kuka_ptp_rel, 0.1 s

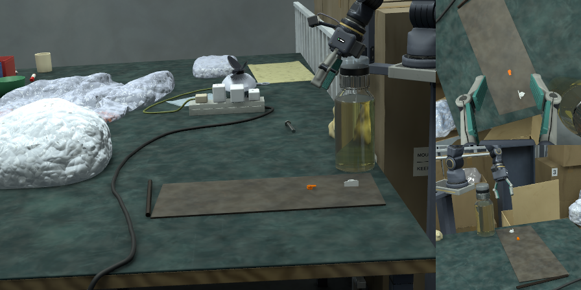R joints -1 15 1 134 -71 22 -43, 488 -66 252, 40 -33 -85, -88 -39 -26, 66. Camera 1756 906 581, -66 -70 -28, -71 70 -6

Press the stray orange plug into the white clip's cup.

PTP_REL {A1 4.02, A2 4.22, A3 2.70, A4 -2.60, A5 4.18, A6 -2.26, A7 -7.19}
GRIP(34.7)
